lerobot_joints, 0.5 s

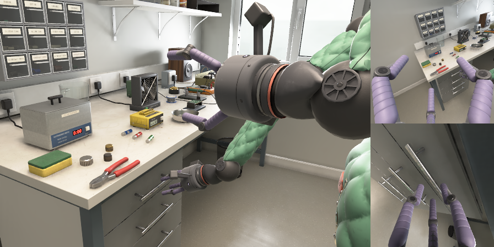R joints -15 60 68 28 36 -41 51, 693 50 44, 87 -1 -50, 50 -1 87, 41. L joints 56 -8 19 123 92 72 42, 438 390 481, 92 -38 -7, -36 -90 25, 102. Torso joints 179. Camera 229 801 559, 45 -84 -31, -88 -48 2
{"right_j1.pos": -14.7, "right_j2.pos": 60.0, "right_j3.pos": 67.6, "right_j4.pos": 27.8, "right_j5.pos": 36.3, "right_j6.pos": -41.1, "right_j7.pos": 51.5, "right_grip.pos": 40, "left_j1.pos": 55.8, "left_j2.pos": -7.7, "left_j3.pos": 19.2, "left_j4.pos": 123.1, "left_j5.pos": 91.7, "left_j6.pos": 72.0, "left_j7.pos": 41.8, "left_grip.pos": 100, "t1.pos": 178.9}

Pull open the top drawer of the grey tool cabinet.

{"right_j1.pos": -12.8, "right_j2.pos": 71.4, "right_j3.pos": 56.8, "right_j4.pos": 22.3, "right_j5.pos": 37.4, "right_j6.pos": -36.4, "right_j7.pos": 47.5, "right_grip.pos": 37, "left_j1.pos": 55.9, "left_j2.pos": -7.7, "left_j3.pos": 19.2, "left_j4.pos": 123.1, "left_j5.pos": 91.6, "left_j6.pos": 72.1, "left_j7.pos": 41.8, "left_grip.pos": 100, "t1.pos": 178.9}
